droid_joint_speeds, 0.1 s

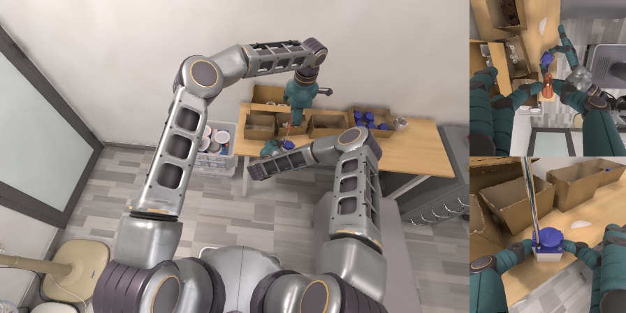R joints 20 90 23 96 25 -86 52, 804 -197 34, 73 -48 -49, -54 -84 3, 56, tips 0 -44 223, 37 138 227, 0 40 224, -37 125 232. L joints -6 75 42 61 -62 74 54, 797 -175 296, 2 -2 -100, -100 -1 -2, 19, tips 0 25 231, 37 -124 233, 0 -21 233, -37 -124 232. Torso joints 231. Camera 46 6 1167, 51 6 -86, 12 -99 0

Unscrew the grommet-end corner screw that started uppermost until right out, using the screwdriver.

[0.00, 0.00, 0.00, 0.00, 0.00, 0.00, 0.00, 0.80, 0.000, 0.000, 0.000, 0.000, 0.000, 0.000, 0.000, 0.000, 0.000, 0.000, 0.000, 0.000, -0.14, -0.09, -0.29, 0.01, 0.21, -0.11, 1.59, 0.98, 0.000, 0.000, 0.000, 0.000, 0.000, 0.000, 0.000, 0.000, 0.000, 0.000, 0.000, 0.000, 0.000]
